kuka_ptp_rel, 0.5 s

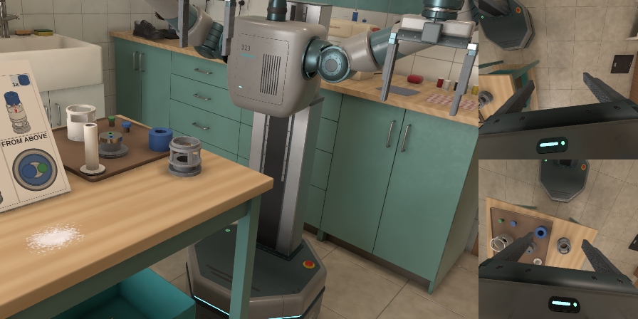R joints 125 16 -84 102 -54 97 -90, 443 8 293, 0 0 -100, 0 100 0, 126. L joints 0 118 14 100 121 -98 16, 430 551 260, 0 0 -100, 0 100 0, 128. Torso joints 594. Base. Camera 1387 708 473, -79 -47 -38, -54 84 8

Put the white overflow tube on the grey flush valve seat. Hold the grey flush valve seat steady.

R: PTP_REL {A1 -4.37, A2 2.06, A3 -3.98, A4 -6.71, A5 -6.03, A6 1.14, A7 -4.63}
R: GRIP(56.2)
L: PTP_REL {A1 8.34, A2 -8.83, A3 -10.78, A4 5.01, A5 1.35, A6 -1.74, A7 13.07}
